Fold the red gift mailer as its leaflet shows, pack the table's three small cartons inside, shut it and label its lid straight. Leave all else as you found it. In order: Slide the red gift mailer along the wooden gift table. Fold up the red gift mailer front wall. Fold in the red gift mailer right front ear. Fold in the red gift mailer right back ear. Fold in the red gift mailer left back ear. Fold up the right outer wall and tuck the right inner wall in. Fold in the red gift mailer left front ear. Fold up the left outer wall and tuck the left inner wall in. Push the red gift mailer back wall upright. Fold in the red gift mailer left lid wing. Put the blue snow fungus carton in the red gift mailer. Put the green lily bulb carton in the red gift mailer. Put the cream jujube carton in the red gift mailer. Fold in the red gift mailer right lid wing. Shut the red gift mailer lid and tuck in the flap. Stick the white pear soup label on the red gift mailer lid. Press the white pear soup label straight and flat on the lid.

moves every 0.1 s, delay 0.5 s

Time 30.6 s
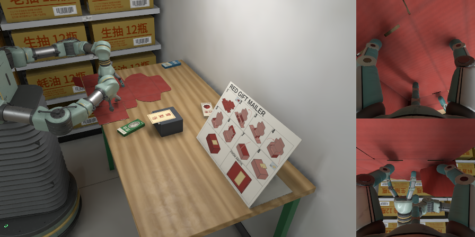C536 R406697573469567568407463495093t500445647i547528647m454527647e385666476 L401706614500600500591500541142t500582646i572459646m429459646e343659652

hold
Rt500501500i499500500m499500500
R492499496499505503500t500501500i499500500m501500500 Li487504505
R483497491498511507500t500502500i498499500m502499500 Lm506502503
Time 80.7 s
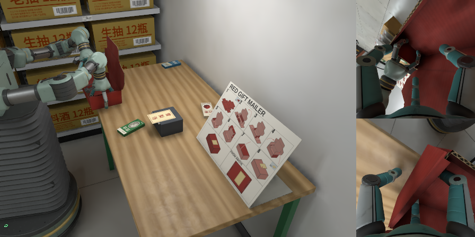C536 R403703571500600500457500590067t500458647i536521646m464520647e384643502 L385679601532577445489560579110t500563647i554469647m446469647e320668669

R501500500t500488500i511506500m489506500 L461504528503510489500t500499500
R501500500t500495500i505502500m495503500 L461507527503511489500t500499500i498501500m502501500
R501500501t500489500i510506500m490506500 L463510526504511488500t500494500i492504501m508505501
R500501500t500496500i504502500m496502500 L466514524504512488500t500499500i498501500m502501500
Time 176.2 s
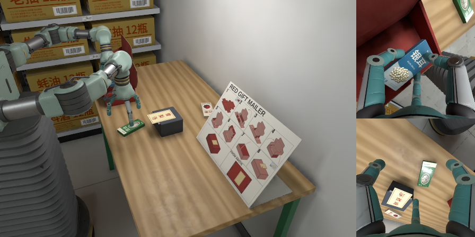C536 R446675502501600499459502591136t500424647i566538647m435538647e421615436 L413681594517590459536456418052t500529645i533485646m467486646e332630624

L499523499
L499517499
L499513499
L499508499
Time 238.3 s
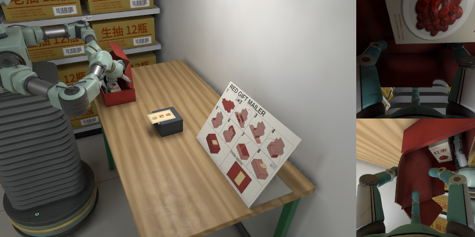C536 R430668577519567572418471549071t500453647i537521646m464521647e409636466 L387704602493600498579504439136t500578646i565466647m434462647e359636665

R475499533499500494500t500523494i479488491m521487491e518500533
R480498544500504498500t500496502i515509505m485508505 Lt500498501i495497501
R488498549500506499500t500487503i523513508 Li493499502
R501499551500507500500t500483504 Lt500496502i492500503
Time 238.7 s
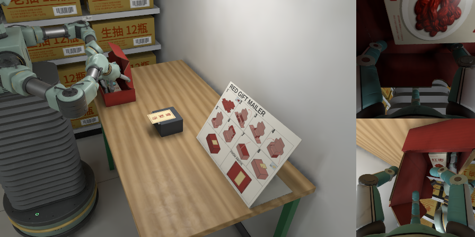C536 R426670576521565573407491535071t500451647i536521647m464521647e407636464 L387704601493600498579504439136t500577647i565465647m434462647e359636665

R512499549500507500500t500490502 Li492501503
R516499539t500495501 Lt500494502i494508504m503502501
R515499527500504500500 Lt500491503i490512505m508505503
R511498515t500501500 Lt500487503i485515505m513508503
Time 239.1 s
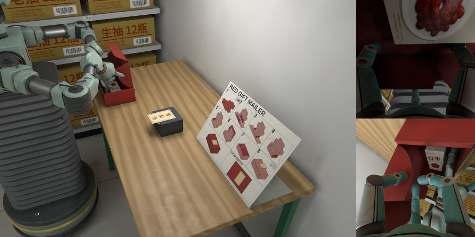C536 R420670582524564573405500531020t500472643i511507638m489506638e412636471 L387705602493600497579504439142t500579645i568454645m434462647e358637665

Rt500502500 Lt500485504i483516506m513507503
Rt500503499 Li483515505
Rt500503499 Lt500486503i484515505m503502500
Lt500489502i487513504m499499499
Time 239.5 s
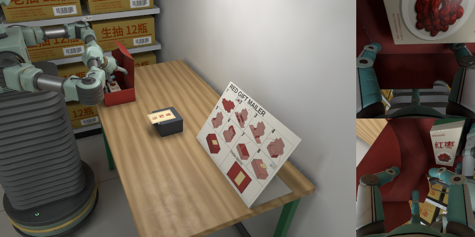C536 R421670597529564571407500538068t500454647i535520646m465520647e418637488 L387705602493600496579503439142t500579646i568454645m434462647e358637665

Rt500502500 Lt500492502i490510504m496498499
R499500501 Lt500495502i493508503m493496499
Lt500497501i495507502m493496498
Lt500498501i496506502m493496498
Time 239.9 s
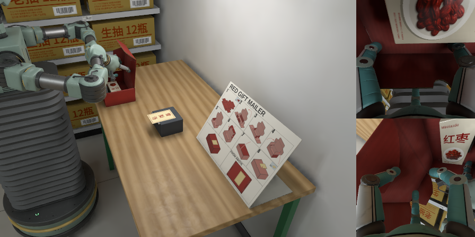C536 R424670602531564570409500540068t500456647i535520646m464520647e418638492 L387705602493600496580503440130t500578646i567456645m447469650e358637665

Lt500499500i497505502m494497498
hold
Lm497498499
Lt500499501i498504502
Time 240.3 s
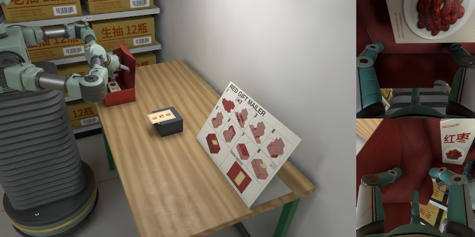C536 R424670602531564570409500540066t500459647i535520646m464520647e418638492 L387704602493600497580503440129t500575647i566458646m445468650e358637665

Rt500499500
Lm499499500
hold
Lt500499500i498503501
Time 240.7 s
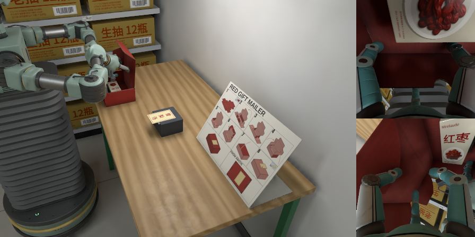C536 R424670602531564570408500540066t500459647i535520646m464520647e418638492 L387705602493600497580504440135t500576646i567459645m437464647e358637665

hold
R498500499
R491500488500498500500e497497487
R481500473500496500500t500498500e493496470
R480500457500493500500
R486500447500492500500
R502499444500492500500 Lt500499501
R517499446500492501500
R520499460500494501500t500501500
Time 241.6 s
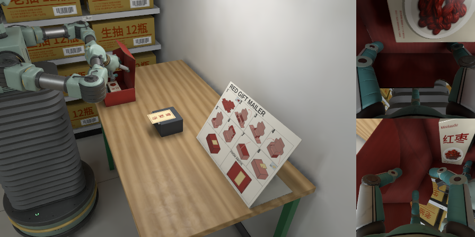C536 R424670601531564570408500540066t500459646i535520646m464520647e418638491 L387705602493600496580504440137t500576646i567459645m436462647e358637665

R515499476
R506499491500498500500
hold
R500499501
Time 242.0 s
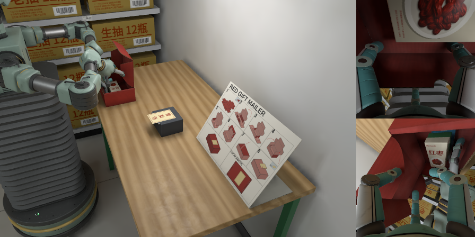C536 R419670586526564572406500533067t500458646i535521646m464520647e413637475 L387705602493600496580503440137t500576646i567459645m436462647e358637666

hold
R498495500499501500500 L497509501
R490481496495503502500e503481504 L497502501
R484464494490505505500e507465510 L497492501e500502500
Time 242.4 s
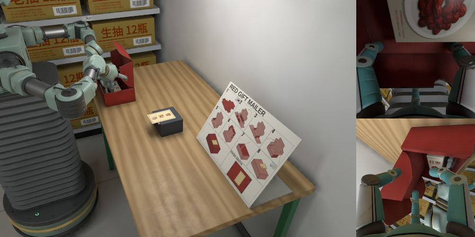C536 R424670576521564574404500528066t500458646i536520646m464520647e407636463 L387705602493600496580503440137t500576646i567459645m436462647e358637666

R482448496485507507500 L498479501e500491501
R486439501481508509500t500499500i501501500m499501499 L498465501i497504502
R495436510479509509500 L499452501t500493502i490506503m508505502
R504437520479509510500t500498500i502501500m498501500 L497448501t500500499i499501500m499500500
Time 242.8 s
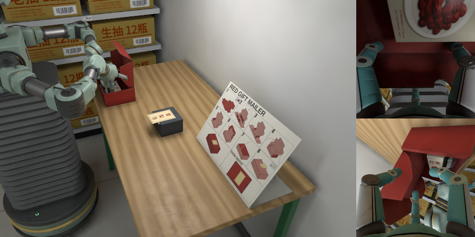C536 R424670576521564574404500528066t500458646i536520646m464520647e407636463 L387705602493600496580503440137t500576646i567459645m436462647e358637666

R514443531479510510500t500499500 L492450502499498501500t500498501i497502501m503502501
R520450540479510510500t500499500m498501500 L484454505497494501500t500503499i503498499m497498499
R525458548479510509500t500499500 L470459511494489502500t500498500i497502500m503502500
R526467554479510509500i501501500m499501500 L461462518491484503500t500491501i489506501m510506501
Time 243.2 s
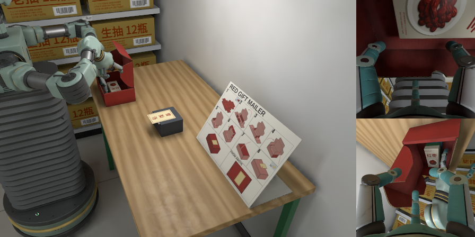C536 R420655574521577561407498535067t500458646i536521646m464520647e410623468 L387698602489599495580506440134t500575647i564463647m436462647e358635666

R524478556480509508500t500499500 L460467524490482504500t500500499i502499499m499499499
R522488557482509508500t500499500i502501500m499501500 L466471528489481504500
R516498554483508507500t500499500 L476476531490482504500m493496498
R512506550485508506500 L484479534490482503500
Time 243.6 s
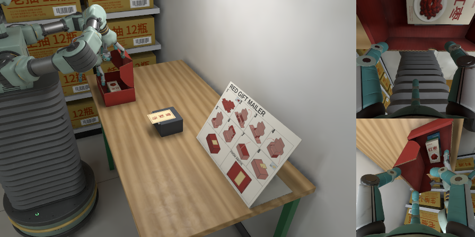C536 R425638583517590539411497546070t500457646i537521646m462522647e414603489 L384683603489599493582505442129t500574647i562464648m438464648e357625667

R507509542488507505500 L492482538490482503500t500501500
R503507528492505503500 L499484542489481503500
R501504514 L508487547489480504500
L516490549488479504500
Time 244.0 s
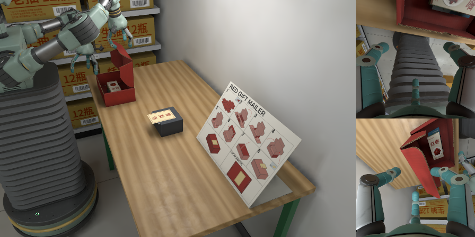C536 R432631600510598516416499554073t500456646i538522646m461522647e410589519 L373673610488597480591503459127t500572647i561465647m439464647e345624679

R500500499 L524493550488479504500i501499500
L531497550488479504500
L537501550489478504500
L542504548489478504500
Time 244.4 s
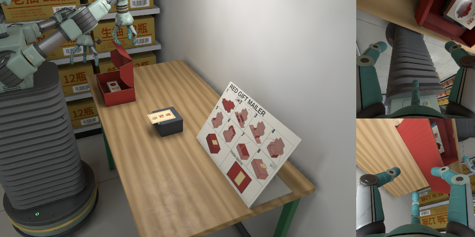C536 R435634613505600502420502560074t500456646i539522646m461523646e402589547 L370667622490594466598502478131t500574646i563464647m436463646e330626690

L546508545489478503500
L551510539489478503500
L554513533489479503500m499500500
L557515527489478503500
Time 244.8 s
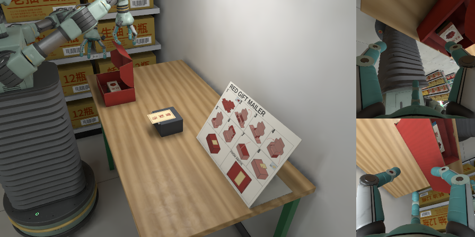C536 R435634614505600502420503560074t500456646i539522646m461523646e401589550 L378665638496588452600505500132t500574646i564463647m436463646e319629695

L559517520489478503500
L560519512489478503500
L561521502489478503500
L560522491489478503500
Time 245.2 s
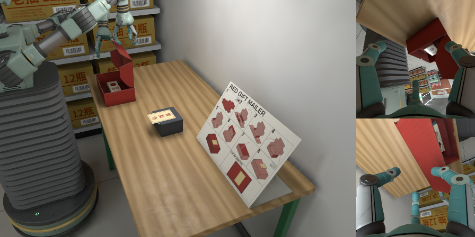C536 R435634614505600502420503560074t500456646i539522646m461523646e401589550 L391667651504582443597510520132t500574646i564463647m436463646e320632695

L558524480489479503500
L555524470489479503500
L550524461489480503500
L545522454490481503500
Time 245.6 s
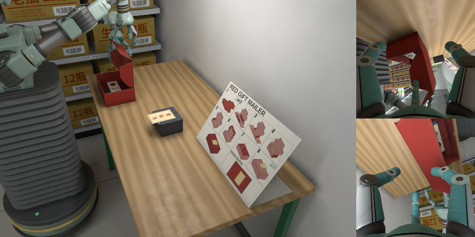C536 R435634614505600502420503560074t500456646i539522646m461523646e401589550 L413673659516573434588519543133t500574646i564463647m436463646e331636689

L539521448491483503500
L534519444492484502500
L528517443493487502500
L522514445495490501500
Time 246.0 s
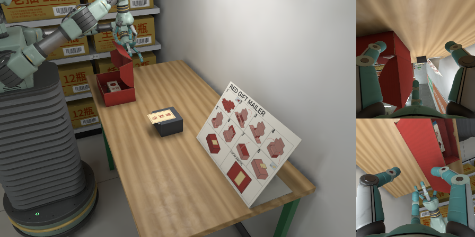C536 R435634614505600502420503560074t500456646i539522646m461523646e401589550 L432681654529566430576529559133t500574646i564463647m435463646e344643680

L517511450496493501500
L513509454498496500500
L508507460
L502504468
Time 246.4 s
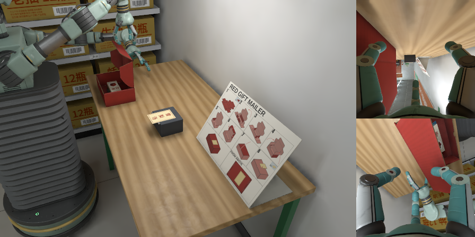C536 R435634614505600502420503560074t500456646i539522646m461523646e401589550 L445688638540560431562537569133t500574646i564463647m435463646e350651671

L497501478
R498499498 L496500488
hold
hold
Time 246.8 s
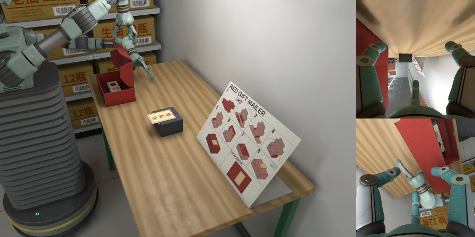C536 R435634614505600502420503560074t500456646i539522646m461523646e401589550 L451692623545557431557541571133t500574646i564463647m435463646e354657665

hold
hold
hold
R498499497
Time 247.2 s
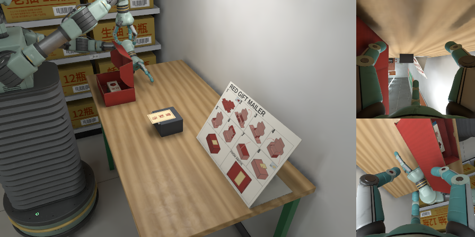C536 R435634614505600502420503560074t500456646i539522646m461523646e401589550 L451693616545557432557541572133t500574646i564463647m435463646e354659663

R498498496 L499498498
R497498495
hold
L499498498
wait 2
R499507499 L498499499
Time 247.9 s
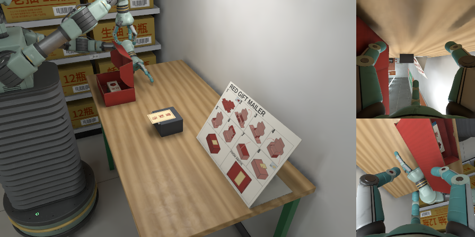C536 R435634614505600502420503560074t500456646i539522646m461523646e401589550 L451693616545557431557541571133t500574646i564463647m435463646e354660663

R498514500 L497499500
R495518498 L496499500
R490518496
R482514493500500501500
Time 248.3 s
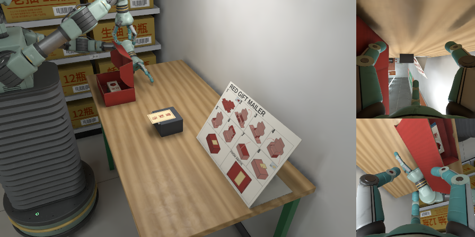C536 R435634613505600502420503560074t500456646i539522646m461523646e401589549 L452693615545557431557541571133t500574646i564463647m435463646e354660663

R477512490 L497498499i501500500
R474511489
R473512488500500501500 L498498499
R473513488i500500501
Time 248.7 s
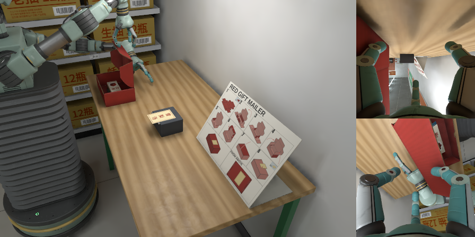C536 R434638613505600502420503560074t500456646i539522646m461523646e403591548 L451693616545557431557541571132t500574646i564463647m435463646e354660663

R474514488499500501500
R475516489i501501501
R476517490499500501500
R478519490500500501500i503502501
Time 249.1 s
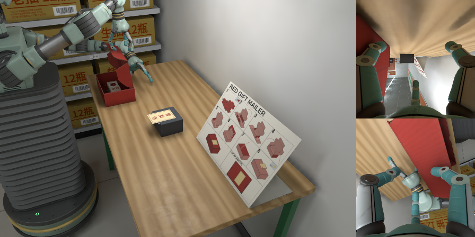C536 R428643611504600502420502560073t500456646i539522646m461523646e406592542 L451693616545557432557541572132t500574646i564463647m435463646e354660664

R480521491
R481523491i503503501
R483524492i503502500
R484524492502500496500i502502500
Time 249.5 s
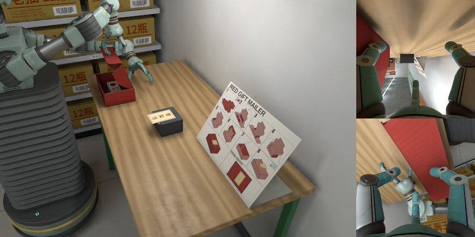C536 R420647607503600501420502560072t500456646i537521646m461523646e409593537 L451693616545557431557541571133t500574646i564463647m435463646e354660664

R484525493504500491500
R485524493506500485500
R485522494507500482500
R489515495506500486500i498499500
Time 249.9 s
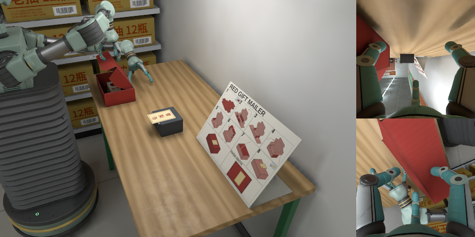C536 R414654604503600501420502560074t500456646i539522647m461523646e411597534 L451693616545557431557541571133t500574646i564463647m435463646e354660664

R493508497i497498500
R498503499502500496500i496498500
Ri495497500
Ri494497500
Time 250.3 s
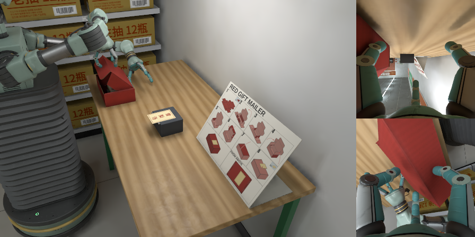C536 R409662602512599505421507561076t500455646i542525647m461523646e413601531 L451693616545557431557541571133t500574646i564463647m435463646e354660664

Ri494497500 Li500499499
Ri494497500
Ri494497500
Ri494497500
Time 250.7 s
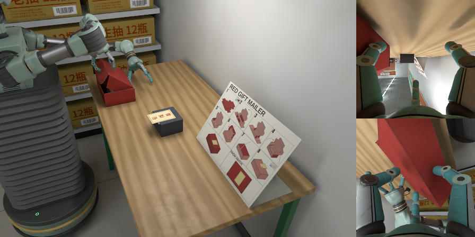C536 R407665602522597509422512561076t500455646i543524647m461523646e414602529 L451693616545557431557541571133t500574646i564463647m435463646e354660664

hold
Li501498499
Ri495498499 Li502497499
R500501499500500501500
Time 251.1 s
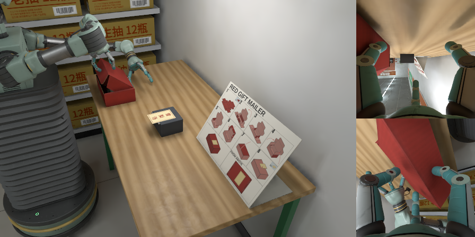C536 R407665602522597509422512561075t500455646i541523647m461523646e414602529 L451693616545557431557541571132t500574646i563464647m435463646e354660664

R499508498499500504500 L499498498
R499516497498500507500 L499498496
R498523496i497499500
R498527496499500501500i497499501 Li503497499
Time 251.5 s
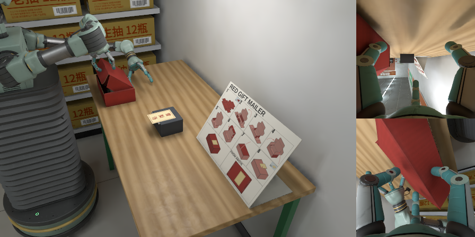C536 R407665602522597509422512561074t500455646i539522647m461523646e414602529 L451693616545557431557541571132t500574646i563464647m435463646e354660664

R495528495502500493500i497498501
R492527495505500488500i497497501
R487522494506500487500 Li502496499
R484519493505500490500i495495500
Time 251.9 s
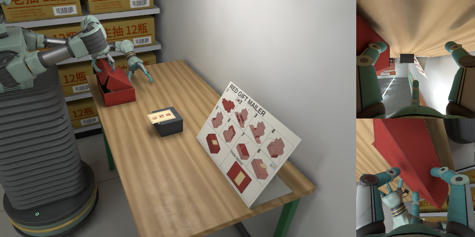C536 R406668601518598508421509561073t500455646i538522646m461523646e415604529 L451693616545557432557541571132t500574646i564464646m435463646e354660664

R483517492502500495500
R484518492i496496499
R487518494i497496499 Li501499500
R491518496499500502500m503502500 Li499502501
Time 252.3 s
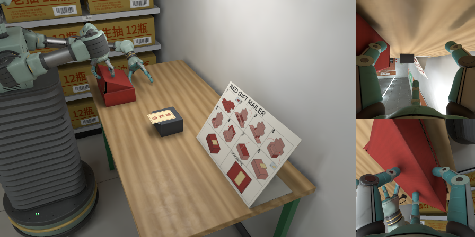C536 R405677600523597510422513561075t500455646i540525647m461523646e416609530 L451693615545557431557541571132t500574646i564464647m435463646e354660663

R495516497499500503500i501500500 L499498501
R497514498498500503500i503503500 L499497504
R499510498m503501500 L498494510
R499505499 L497492516
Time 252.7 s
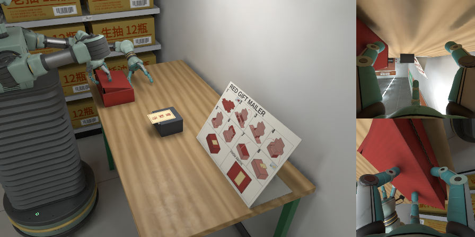C536 R400682598529595513423516561074t500455646i537521647m459521646e416611531 L451693615545557431557541571134t500574646i566460646m435463646e354660663

Rm503501501 L496490520
R499502499499500501500 L496490522
L496490523
Rm504502501 L496489523
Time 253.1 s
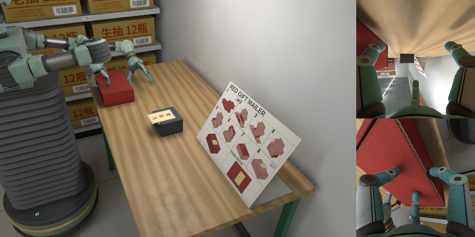C536 R399688597527596511422515561073t500455646i537521646m460523646e417616531 L451693616545557431557541571133t500574646i565462647m435463646e354660664

L494485524
L490481526
L487477529
L485474530
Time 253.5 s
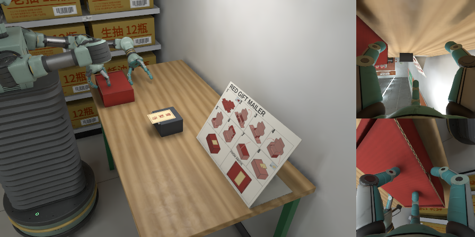C536 R398688597526596512422514561074t500455646i539522646m460522646e417616532 L450690622545557431557541572133t500574646i565462647m435463646e353658666

R499501498 L484473531
R498499498m504503501 L483473530
R496495497 L484473529
R495491497 L485476525
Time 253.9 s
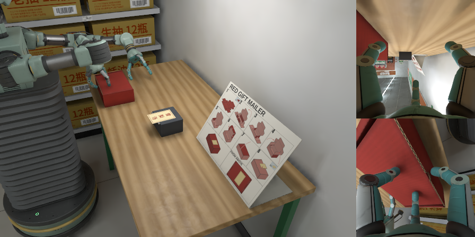C536 R398688597526596512422514561074t500455646i539522646m461522647e417617531 L448686630545557432557541572133t500574646i565462647m435463646e351655669

R494485497 L489483517
R495478497m500500499
R496473498m498498499
R498472498m497498499
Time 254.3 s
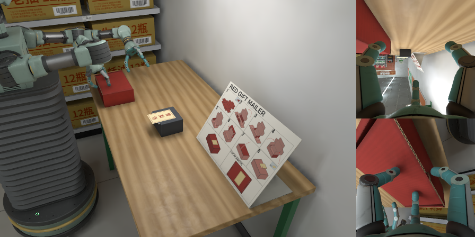C536 R398688597526596512422514561074t500455646i539522646m460522647e417617531 L444679639545557432557541572133t500574646i565462647m435463646e347650675

R499479498
hold
L499498498
R500498499
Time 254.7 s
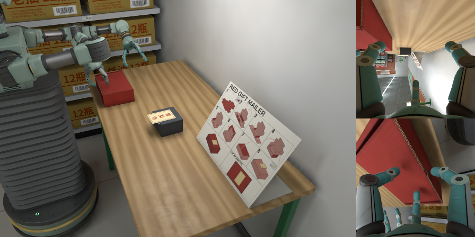C536 R397684597526596511422514561072t500455646i539522646m464524647e417614531 L440673646545557431557541571133t500574646i565462647m435463646e344647679

hold
hold
hold
hold
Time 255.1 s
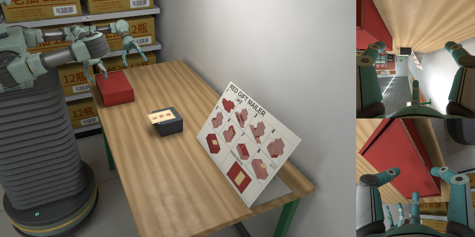C536 R396678596526596511422514561073t500455646i539522646m462523646e416609531 L440673646545557431557541571133t500574646i565462647m435463646e344647679

R500499499
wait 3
B500501499
B499504490
B497510474
B495518457
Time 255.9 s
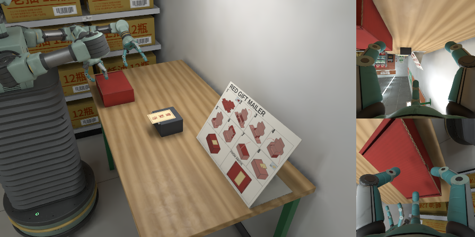C536 R397677597526596511422514561073t500455646i539522646m461523646e416609530 L440673646545557431557541571133t500574646i565462647m435463646e344647679

R498498500 B493524443
B492528434
B492530428
B492530428
